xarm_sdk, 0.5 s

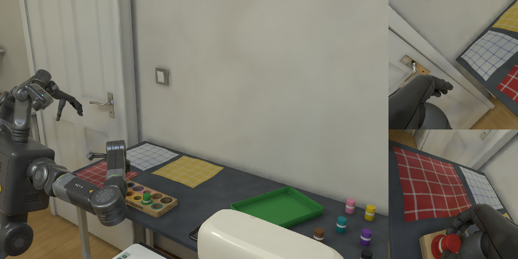R 362 -240 65, 3 -1 -100, 63 77 1, 24, tips 15 26 124, 24 64 125, 6 66 125, -10 43 56, -22 41 51. L 419 202 244, 0 0 -100, -100 10 0, 96, tips 15 12 123, 21 -106 124, 4 -106 125, -13 -107 122, -28 -104 102. Base. Camera -482 -1438 831, 69 63 -35, 67 -74 0
right.set_servo_cartesian([362.1, -240.5, 65.2, 179.2, 1.7, 140.6])
right.set_gripper_position(214)
right.move_thumb(15.1, 25.9, 124.3)
right.move_index(23.8, 64.3, 125.3)
right.move_middle(5.8, 65.9, 125.5)
right.move_ring(-9.9, 42.8, 55.7)
right.move_little(-21.8, 41.4, 50.9)
left.set_servo_cartesian([419.5, 201.6, 243.9, -179.9, -0.1, -95.7])
left.set_gripper_position(850)
left.move_thumb(15.1, 12.0, 123.1)
left.move_index(21.1, -105.7, 124.2)
left.move_middle(4.0, -106.2, 125.3)
left.move_ring(-12.5, -106.9, 121.6)
left.move_little(-28.1, -104.4, 102.2)
base.move(0.0, 0.0, 0.0)

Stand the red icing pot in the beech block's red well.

right.set_servo_cartesian([362.8, -240.1, 55.1, 179.1, 1.7, 140.6])
right.set_gripper_position(86)
right.move_thumb(16.0, 43.3, 119.7)
right.move_index(22.5, 56.7, 123.2)
right.move_middle(5.6, 57.3, 122.4)
right.move_ring(-10.0, 43.1, 55.6)
right.move_little(-21.2, 41.0, 51.8)
left.set_servo_cartesian([419.5, 201.4, 243.9, -179.9, -0.1, -95.7])
